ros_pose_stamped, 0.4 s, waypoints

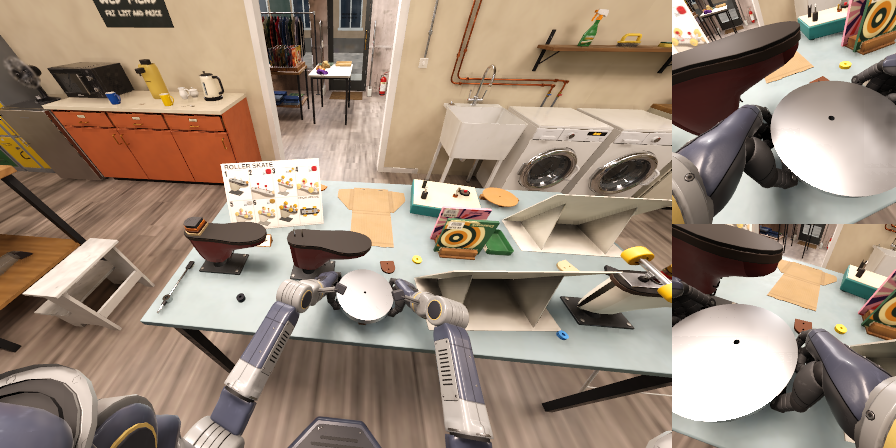R 482 -127 61, 2 42 -91, 100 -5 0, 23, tips 16 20 106, 16 74 108, 6 43 74, -10 40 66, -21 39 59. L 489 21 63, -2 -42 -91, -100 4 0, 24, tips 16 -20 107, 16 -74 108, 7 -44 75, -10 -41 66, -21 -39 59. Base. Camera 116 6 737, 72 6 -69, 8 -100 0
right_pose: {position: {x: 0.4822, y: -0.1272, z: 0.0614}, orientation: {x: -0.706, y: -0.674, z: -0.157, w: 0.151}}
right_gripper: {position: 0.0234}
right_thumb: {thumb_x: 0.0156, thumb_y: 0.0202, thumb_z: 0.1062}
right_index: {index_x: 0.0164, index_y: 0.0740, index_z: 0.1076}
right_middle: {middle_x: 0.0063, middle_y: 0.0432, middle_z: 0.0742}
right_ring: {ring_x: -0.0103, ring_y: 0.0401, ring_z: 0.0657}
right_little: {little_x: -0.0215, little_y: 0.0394, little_z: 0.0594}
left_pose: {position: {x: 0.4886, y: 0.0208, z: 0.0629}, orientation: {x: 0.675, y: -0.705, z: 0.151, w: 0.156}}
left_gripper: {position: 0.0240}
left_thumb: {thumb_x: 0.0156, thumb_y: -0.0198, thumb_z: 0.1067}
left_index: {index_x: 0.0164, index_y: -0.0740, index_z: 0.1077}
left_middle: {middle_x: 0.0066, middle_y: -0.0435, middle_z: 0.0745}
left_ring: {ring_x: -0.0097, ring_y: -0.0407, ring_z: 0.0656}
left_little: {little_x: -0.0211, little_y: -0.0394, little_z: 0.0595}
base: {forward: 0.0000, left: 0.0000, turn_left: 0.000}

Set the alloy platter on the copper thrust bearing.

right_pose: {position: {x: 0.4603, y: -0.1148, z: 0.1353}, orientation: {x: -0.702, y: -0.678, z: -0.155, w: 0.150}}
right_gripper: {position: 0.0227}
right_thumb: {thumb_x: 0.0165, thumb_y: 0.0198, thumb_z: 0.1063}
right_index: {index_x: 0.0163, index_y: 0.0730, index_z: 0.1076}
right_middle: {middle_x: 0.0063, middle_y: 0.0432, middle_z: 0.0709}
right_ring: {ring_x: -0.0103, ring_y: 0.0410, ring_z: 0.0628}
right_little: {little_x: -0.0215, little_y: 0.0394, little_z: 0.0574}
left_pose: {position: {x: 0.4655, y: 0.0331, z: 0.1368}, orientation: {x: 0.679, y: -0.701, z: 0.152, w: 0.156}}
left_gripper: {position: 0.0225}
left_thumb: {thumb_x: 0.0166, thumb_y: -0.0208, thumb_z: 0.1057}
left_index: {index_x: 0.0163, index_y: -0.0730, index_z: 0.1067}
left_middle: {middle_x: 0.0066, middle_y: -0.0435, middle_z: 0.0715}
left_ring: {ring_x: -0.0097, ring_y: -0.0407, ring_z: 0.0636}
left_little: {little_x: -0.0211, little_y: -0.0394, little_z: 0.0575}
base: {forward: 0.0000, left: -0.0001, turn_left: 0.000}
